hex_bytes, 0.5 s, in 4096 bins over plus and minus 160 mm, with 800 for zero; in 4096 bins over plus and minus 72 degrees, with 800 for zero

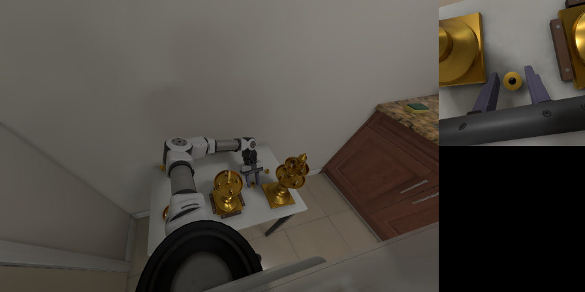R 180 713 369, 17 82 -55, -96 1 -29, 39. Base. Head -14 48. Camera 746, 0 74 67, 100 0 0

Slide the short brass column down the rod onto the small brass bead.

800800800800800800E0A800800800800800
